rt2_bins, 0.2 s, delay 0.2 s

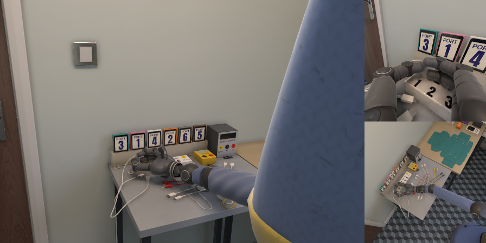R 988 -337 59, 98 17 -6, 17 -98 9, 0, tips 0 -13 160, 15 4 158, -15 14 160. Base. Camera 48 349 602, 67 -67 -31, -70 -72 4

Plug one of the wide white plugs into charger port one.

0 128 128 128 128 128 128 255 128 111 137 128 143 133 128 143 134 128 128 128
